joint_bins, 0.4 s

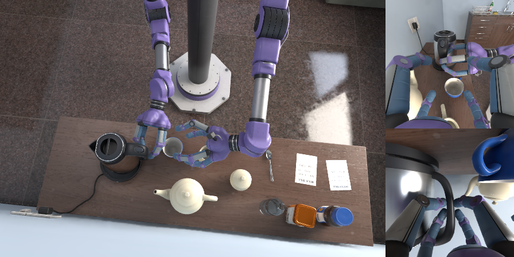R joints 3 -7 99 -29 -38 -2, 733 -299 126, 91 -31 -27, 41 61 68, 27, tips 0 -22 178, 22 2 177, 4 25 177, -18 -1 176. L joints 70 -12 7 94 -98 64, 729 -148 197, -13 -91 -39, -74 -17 65, 119, tips 0 70 179, 70 0 179, 0 -69 179, -70 0 178. Camera 978 -147 1232, -29 3 -96, 9 100 1

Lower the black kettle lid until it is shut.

135 128 120 110 119 152 16 128 128 128 128 127 128 128 128 128 129 129 128 128 128 128 128 128 128 156 128 128 128 128 128 128 128 128 128 128 128 128
